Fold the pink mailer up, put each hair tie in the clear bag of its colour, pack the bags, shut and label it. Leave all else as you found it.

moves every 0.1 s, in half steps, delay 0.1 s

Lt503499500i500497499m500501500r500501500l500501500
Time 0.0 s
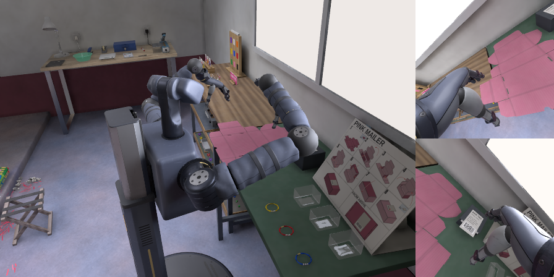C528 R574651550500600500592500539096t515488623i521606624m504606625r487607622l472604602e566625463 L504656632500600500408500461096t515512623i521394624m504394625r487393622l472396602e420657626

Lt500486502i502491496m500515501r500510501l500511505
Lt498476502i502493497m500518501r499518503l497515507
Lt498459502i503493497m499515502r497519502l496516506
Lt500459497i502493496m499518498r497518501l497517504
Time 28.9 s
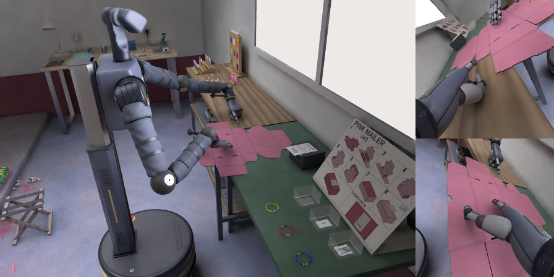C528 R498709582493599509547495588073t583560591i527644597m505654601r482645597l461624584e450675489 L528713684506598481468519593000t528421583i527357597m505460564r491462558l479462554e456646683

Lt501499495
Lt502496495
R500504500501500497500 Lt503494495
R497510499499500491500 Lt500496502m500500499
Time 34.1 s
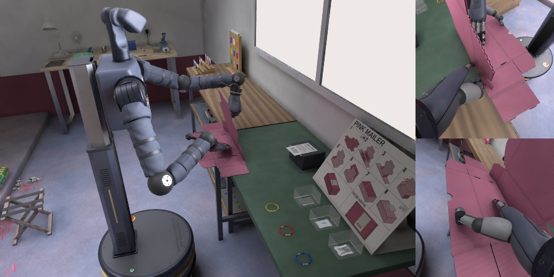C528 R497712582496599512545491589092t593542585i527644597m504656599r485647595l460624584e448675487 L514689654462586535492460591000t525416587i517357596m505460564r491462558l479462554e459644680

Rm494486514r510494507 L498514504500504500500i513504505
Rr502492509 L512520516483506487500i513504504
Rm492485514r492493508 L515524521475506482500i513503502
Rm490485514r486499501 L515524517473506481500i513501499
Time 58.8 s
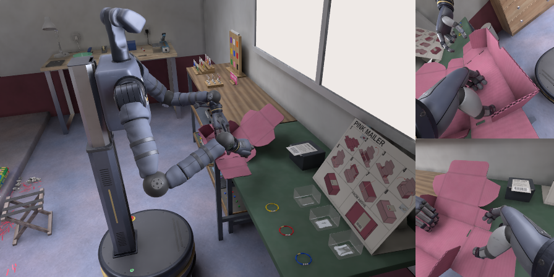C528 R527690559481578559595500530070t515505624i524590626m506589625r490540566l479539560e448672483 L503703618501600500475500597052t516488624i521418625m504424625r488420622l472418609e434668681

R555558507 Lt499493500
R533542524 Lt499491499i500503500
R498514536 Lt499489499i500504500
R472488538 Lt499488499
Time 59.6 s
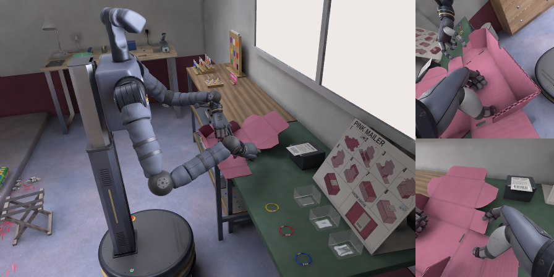C528 R528693563485579559596498527073t515504624i524589626m501595624r490540566l479539560e446675487 L503703617501600500475500597053t516489624i521419625m504423624r488420622l472418609e434668681

R456498566m504493502
R475500559m504496501
R487516559m504496501 Lt499488499i500506500m500502500
R498530562 Lt499486499
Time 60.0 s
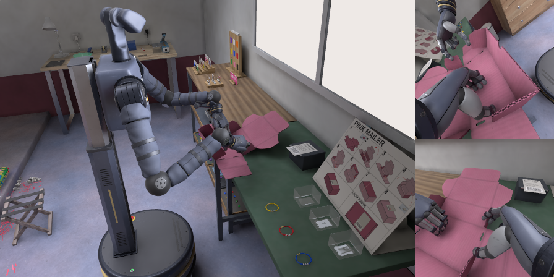C528 R520691576483579559596499529068t515506624i528589626m503590625r490540566l479539560e446679493 L503703617501600500475500597053t516488624i521418625m504422625r488420622l472418609e434668681

R510540555t500498500m505495501
R514536536t500499500i493502499m505498502 Lt500487499
R506510499i493503499m505504503
R496484465m505510504 Lt500488499i500506500
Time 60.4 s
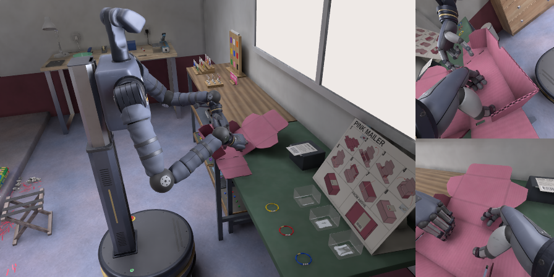C528 R521696585482579559595499530063t515504624i528587626m506578623r490540566l479539560e447680498 L503703618501600500475500597052t516487624i521418625m504423625r488420622l472418609e434668681

R499480444i493502499m504512503 Lt500489499
R509486434i492500499m503513502 Li500505500
R517494427i491498500m503513502 Lt499490500m500499500
R520500432i491496500m502513501
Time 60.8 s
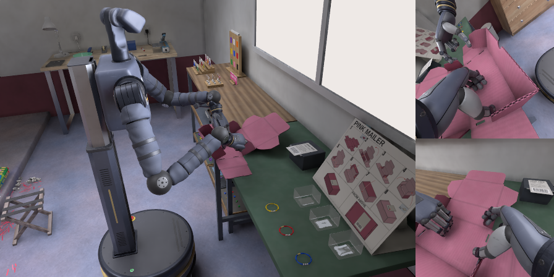C528 R520690574482578559595499530070t515504624i526594624m508585626r490540566l479539560e445676488 L503703618501600500475500597052t516487624i521418625m504424625r488420622l472418609e434668681

R515504458i492494501
Rm501507500
Ri496495501m501504499
Rm501504499
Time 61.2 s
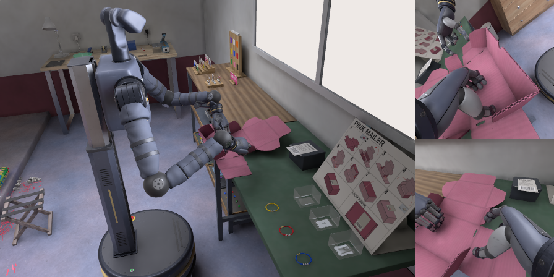C528 R521690566481578559595500530072t515504624i520591625m507593627r490540566l479539560e445674485 L503703617501600500475500597052t516488624i521418625m504423624r488420622l472418609e434668681

Ri497495500m501503499
Ri498496500m501501499 Lt499488499i500505500
R505506501i499497500
R505508501m501500500
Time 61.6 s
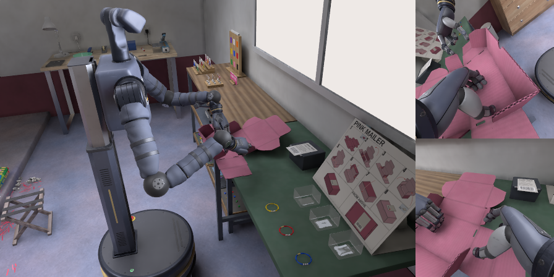C528 R521690566482578559595500530071t515504624i519587625m507593625r490540566l479539560e445674485 L503703617501600500475500597052t516488624i521418625m504423624r488420622l472418609e434668681

Ri501500500m501499500
hold
Ri501501500m500498500
R504504502i501502500
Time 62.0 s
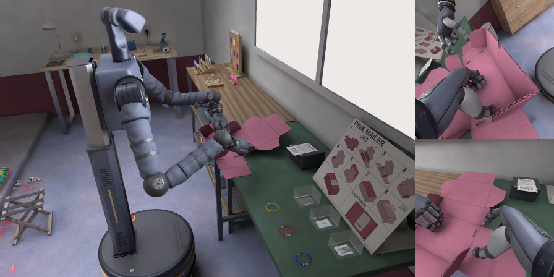C528 R521690566482578559596500530070t515504624i520586626m507592625r490540566l479539560e445674485 L503703618501600500475500597052t516488624i521418625m504423624r488420622l472418609e434668681

Ri502503499m500498500
Rm500498500
Ri503502500m499498500
R502492499m499499500e497502502
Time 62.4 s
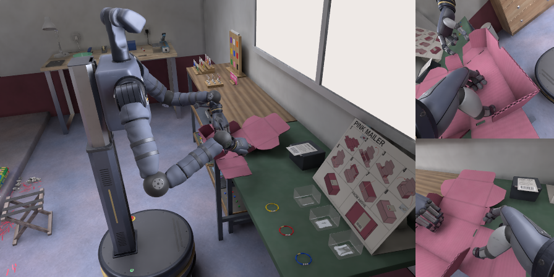C528 R521690566481578559595500530070t515504624i522589625m507590625r490540566l479539560e445674485 L503703618501600500475500597052t516488624i521418625m504423624r488420622l472418609e434668681

R497478495 Lt500487499m500501500
R495470487
R495472480
R498484485
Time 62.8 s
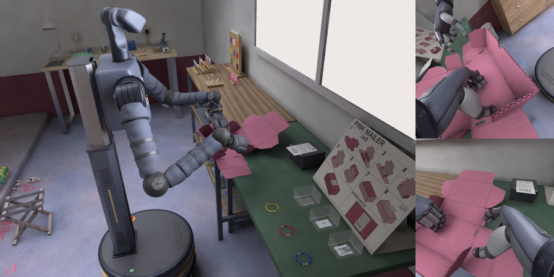C528 R520685564482578559595500530070t515504624i524590625m506589625r490540566l479539560e444673482 L503703618501600500475500597052t516487624i521418625m504423624r488420622l472418609e434668681

R502496496500500500500
hold
hold
R520522498494496506500t500503500i500497500m500497500
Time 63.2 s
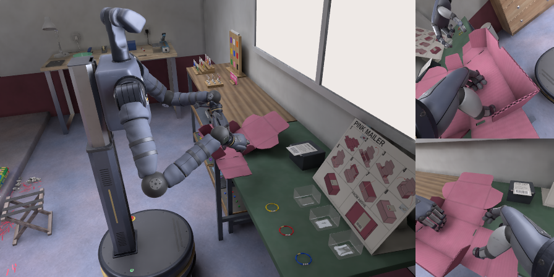C528 R519683563482578559596500530070t515504624i524590625m506589625r490540566l479539560e444672482 L503703618501600500475500597052t516487624i521418625m504423624r488420622l472418609e434668681

R535542496489490509500t500512500i500489500m500489500
R541548499487488510500t500503500i500497500m500496500 Lt499488499
R536544502487490510500t500512500i499495500m500495500r500500499l500500499
R524536513492494507500t500502500i500497500m500497500r499500500l500499500 Lt499489499
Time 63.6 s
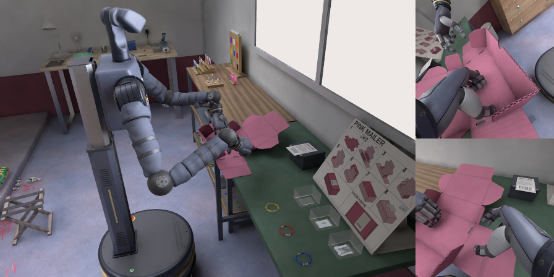C528 R526692562472581551593509536057t515511624i524584625m506583625r490540566l479539560e453671485 L503703618501600500475500597052t516488624i521418625m504423624r488420622l472418609e434668681

R513528525496498505500t500504500i500495500m500495500
R500514535i500499500m500499500l500500501
R492500542t501517497i499492499m500492498r500500498l500501498
R488494547t500501500i500498500m500498500r501500500l500501500
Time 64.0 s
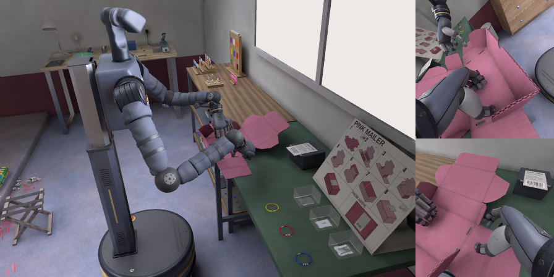C528 R526695567470582549592512537049t515515624i524580625m506579625r490540566l478539560e455673489 L503703618501600500475500597052t516488624i521418625m504424624r488420622l472418609e434668681

R489494548t500509499i500494499m500494499r500500499l501500499
R492500549t499492501i501502500m500502501r500500501l501500501
R496508551
R500516547i501504501m500503501
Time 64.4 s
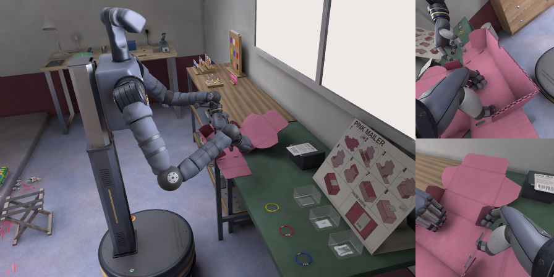C528 R523694577470582549592512537039t515521624i523575625m506575625r490540565l479539559e457675496 L503703618501600500475500597052t516488624i521418625m504424624r488420622l472418609e434668681

R506524541
R511528533i500502501
R509524523
R506502494i500499500
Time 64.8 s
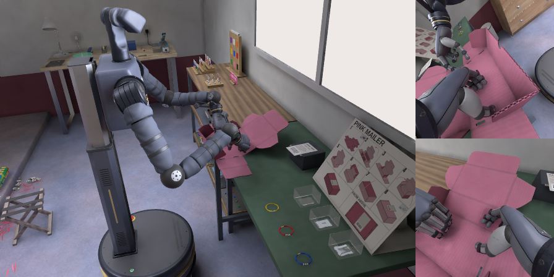C528 R524698585470582549592512537046t515516624i524578626m506576625r490540566l479539560e458677501 L503703618501600500475500597052t516488624i521418625m504424624r488420622l472418609e434668681

R501482467m500503500
R504478449m500502500
R509484441
R516496437
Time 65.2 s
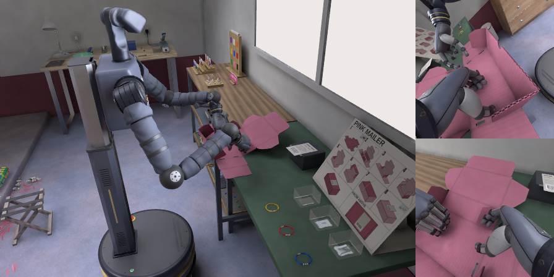C528 R524695578470582549592511537046t515516624i524577626m506578625r490540566l479539560e457674494 L503703618501600500475500597052t516488624i521418625m504424624r488420622l472418609e434668681

R521504434
R522500431
R520492432
R512494458
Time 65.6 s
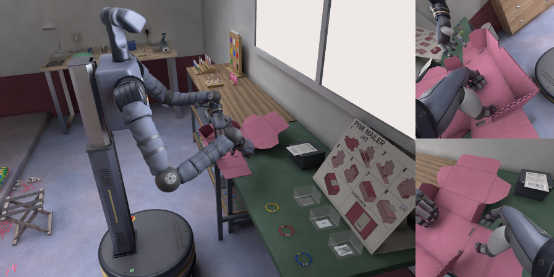C528 R527694563470582549592511537046t515516624i524577626m506578625r490540566l479539560e455670485 L503703618501600500475500597052t516488624i521418625m504424624r488420622l472418609e434668681

R506500487
hold
hold
hold
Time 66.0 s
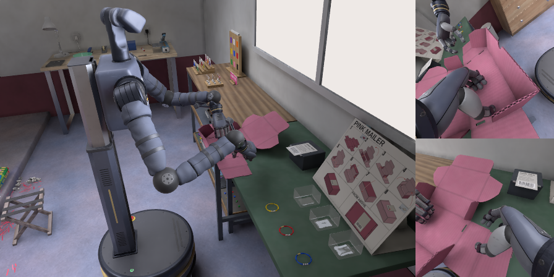C528 R527693559470582549592512537046t515516624i524577626m506578625r490540566l479539560e454669484 L503703618501600500475500597052t516488624i521418625m504424624r488420622l472418609e434668681

R485502479501488490500t500496500i500504500m500504500
R466502455503478477500t500488500i500513500m500512500
R460502445503476475500t500480500i500521500m500520500e439486448
R458500446504474476500t501482500m500517500
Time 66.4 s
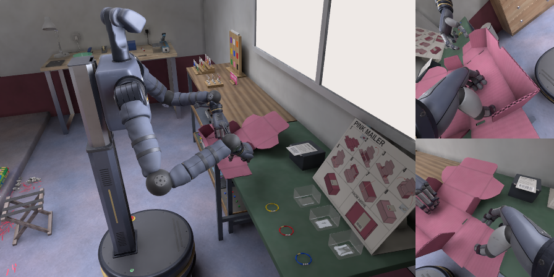C528 R521693551475585547588499548069t514505625i524590626m506589625r490540566l479539560e445667476 L503703618501600500475500597052t516488624i521418625m504424624r488420622l472418609e434668681

R459500448504474476500
R461502446503474475500
R462506448505476474500
R466508451506476475500
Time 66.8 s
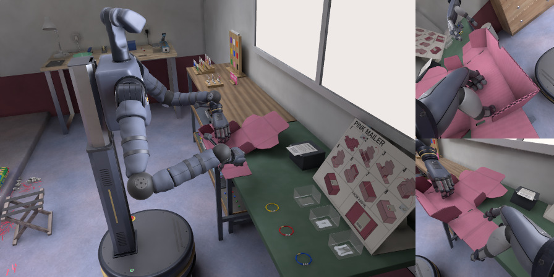C528 R511693539484588546575481563090t515494624i524599626m506599625r490540566l479539560e432662467 L503703618501600500475500597052t516488624i521418625m504424624r488420622l472418609e434668681

R471514455506478475500
R475522459509482472500
R480532463510486471500
R487538466513488471500 Lm500499501
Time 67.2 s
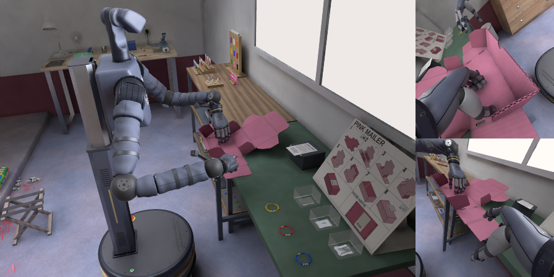C528 R505696530497587550559462571090t515494624i524599626m506599625r490540566l479539560e419664468 L503703618501600500475500597052t516488624i521418625m504424624r488420622l472418609e434668681

R491542470515490470500
R492546472514490468500
R492546472514490468500 Lt499489500
R494546471514492468500
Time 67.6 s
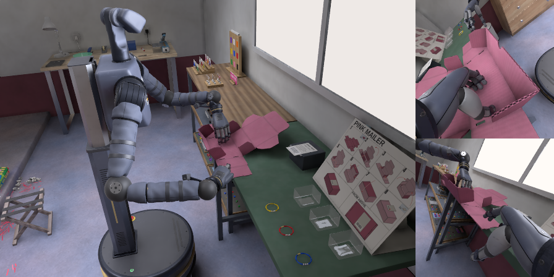C528 R503705524513580559543442569090t515494624i524599626m506599625r490540566l479539560e412671477 L503703618501600500475500597052t516488624i521418625m504424625r488420622l472418609e434668681

R495548473515492470500
R498552478514492473500
R504566491514494480500 Lt499490500i500504501
R510576508513496487500
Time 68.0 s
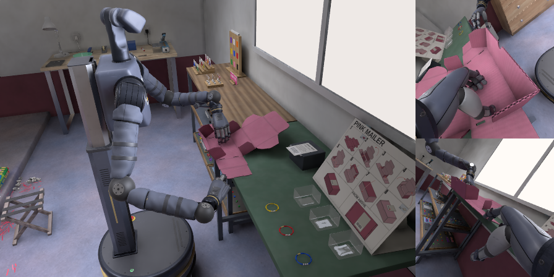C528 R502716519525568569526427563090t515494624i524599626m506599625r490540566l479539560e415677485 L503703617501600500475500597052t516488624i521418625m504424625r488420622l472418609e434668681

R516560527509498492500
R519536540503500498500 Lt499491499
R521518546 Li500503500
R520510544 Lt499492500
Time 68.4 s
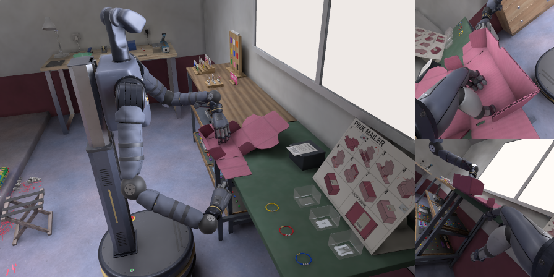C528 R505725527527564572522423560090t515494624i524599626m506599625r490540566l479539560e422681492 L503703617501600500475500597052t516488624i521418625m504424625r488420622l472418609e434668681

R514506527 Lt499492500m500498500
hold
R505502501500500500500
Lt499491499m500499500
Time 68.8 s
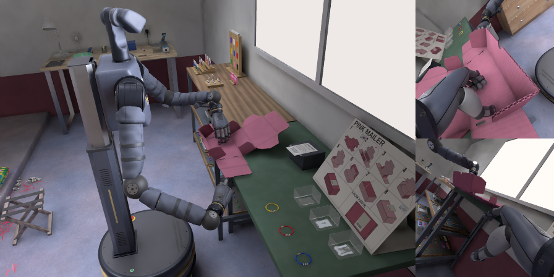C528 R506725530527564572523423560090t515494624i524599626m506599625r490540566l479539560e423682494 L503703617501600500475500597052t516488624i521418625m504423625r488420622l472418609e434668681

Lt499489499i500504500
Lt499488499m500501500
hold
R503500501
Li500505500
hold
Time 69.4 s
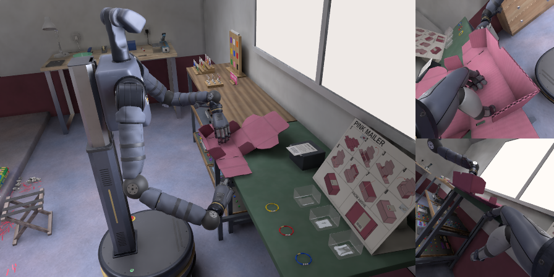C528 R506725530527564572522423560090t515494624i524599626m506599625r490540566l479539560e422682494 L503703617501600500475500597052t516488624i521418625m504423625r488420622l472418609e434668681

R503502501
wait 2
R504478502t500509500i500493500m500491500
R505454504t500512500i500489500m500488500
R505446504t499512500i500490500m500488500e482490478
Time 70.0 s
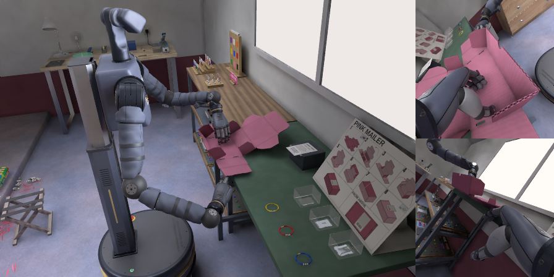C528 R506720530527564572523423560075t516501625i524592626m506591625r490540566l479539560e420681493 L503703617501600500475500597052t516488624i521418625m504423625r488420622l472418609e434668681

R504444507500496500500t499509500i500491500m500495500
R507442512501492502500t500505500i500497500m500496500
R509440515501488502500i500497500
R510440520498482501500t500503500i499500500m500498500
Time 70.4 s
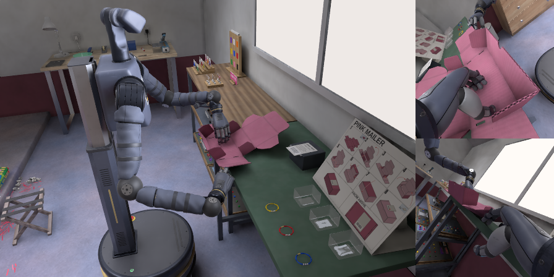C528 R507705533521564574519423562059t515510625i524585626m506583625r490540566l479539560e419679488 L503703617501600500475500597052t516488624i521418625m504423625r488420622l472418609e434668681

R510438524497478499500t500512499i499495499m500494499r500500498l500500498 Lt499489499i500504500
R510440532498474501500t501521497i499490499m500490498r500500497
R510446536497470502500t500498500i500499500m500502500r500500501l500499500 Lt499489500m500500501
R507454543500468500500m500507501r500500502l500500501
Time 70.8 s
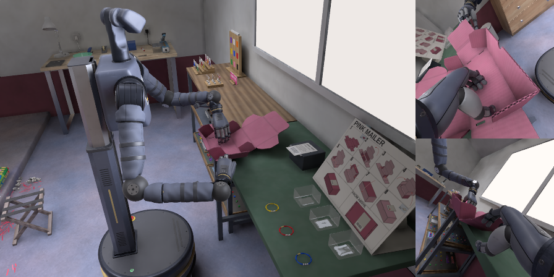C528 R508692540506566575505425566044t515520624i523580625m506578625r490540565l479539559e429677484 L503703617501600500475500597052t516488624i521418625m504423625r488420622l472418609e434668681

R504464549503470501500m500510501
R502474555504474502500m500506501
R501480556503478501500t500498500m500504501
R498486555502482499500 Lt499490499m500499500
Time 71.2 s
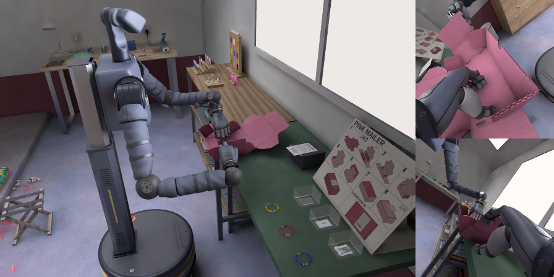C528 R507686550493564576494423564058t515511624i523583626m506586626r490540566l478539559e439677486 L503703617501600501475500597052t516488624i521418625m504423625r488420622l472418609e434668681

R497490553500486500500
R498496550498490501500e520502514
R497500549496494500500m501500500
R495502545m501499499 Lt499489500
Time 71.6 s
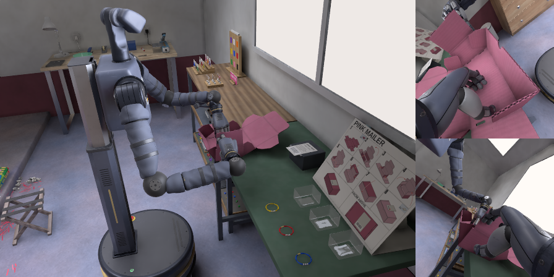C528 R505685561487565575488424564058t515511624i523583626m506586626r490540566l478539559e444677490 L503703617501600500475500597052t516488624i521418625m504423624r488420622l472418609e434668681

R495500538495500499500 Lm500500501
R502482508483502499500m500499499
R512462477472506496500i501501500m499498500 Lt499488499i500505500
R515454463469510495500i501502500
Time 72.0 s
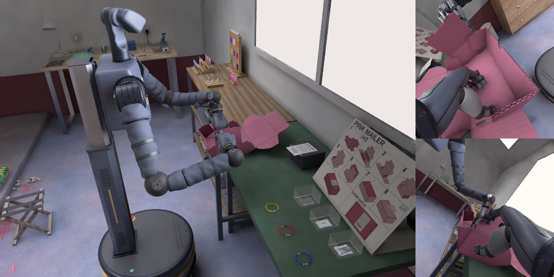C528 R505681562489574566488433573057t515510624i523582626m507584625r490540566l478539559e445675487 L503703617501600501475500597052t516488624i521418625m504423625r488420622l472418609e434668681

R512454465469512495500
R510456471468512498500 Lt499489499
R510460478469514500500
R506466487471518499500
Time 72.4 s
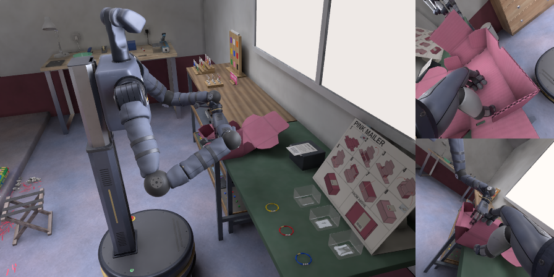C528 R506671554496588547495452588057t515510624i524583626m506583625r490540566l478539559e448667476 L503703617501600500475500597052t516488624i521418625m504423625r488420622l472418609e434668681

R502470496472518500500
R498474508473520502500 Lt499489500i500504501
R495480519474522504500 Lt499490500
R494484529475522505500
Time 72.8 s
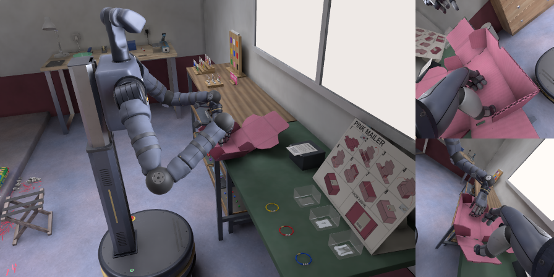C528 R505665555501596528509472595057t515510624i524584626m506583625r490540566l478539559e453660471 L503703617501600500475500597052t516488624i521419625m504423625r488420622l472418609e434668681

R492486533477524504500 Lm500499500
R491486536477524504500 Lt499491500i500503500
R491486536477524504500
R491486536478526506500
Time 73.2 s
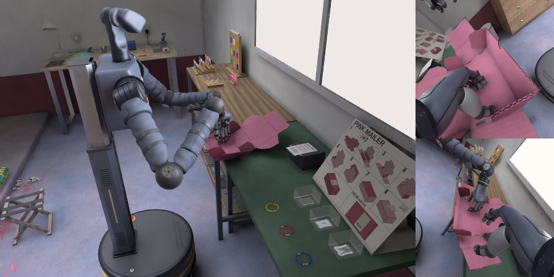C528 R502662561502599511527489596058t515510624i524584626m506583625r490540566l478539559e463657475 L503703617501600500475500597052t516488624i521419625m504423625r488420622l472418609e434668681

R492486533480524505500 Lt499490499
R496492521488514503500 Li500504500
Lt499489499
R504502500498500501500
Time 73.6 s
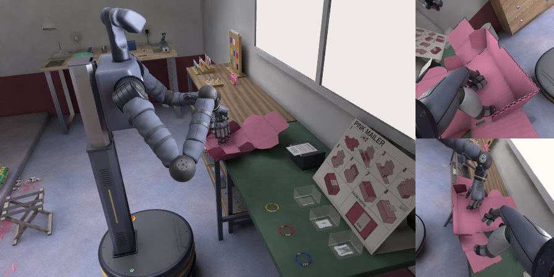C528 R500660565500600501538499592058t515510624i524584626m506583625r490540566l478539559e470656481 L503703618501600500475500597052t516488624i521418625m504422625r488420622l472418609e434668681

Lt499488499i500505500m500501500
hold
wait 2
R507504503
hold
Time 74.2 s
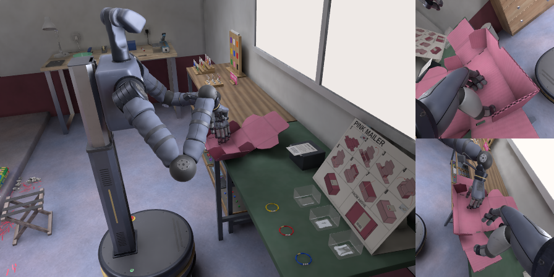C528 R501660565500600500538500592058t515510624i524584626m506583625r490540566l478539559e471656481 L503703618501600500475500597052t516488624i521418625m504423625r488420622l472418609e434668681

hold
R505502501
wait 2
R497514518494514506500
R488526535490528511500
